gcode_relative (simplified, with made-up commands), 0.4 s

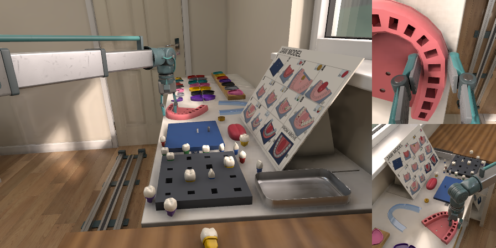R 766 -495 21, 1 0 -100, -10 100 0, 34. Base. Camera -227 -573 338, 93 1 -36, -1 -100 -6

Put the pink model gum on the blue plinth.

G91 G1 X-10.0 Y-1.1 Z26.1 A0.0 B0.0 C-3.4 S0.0
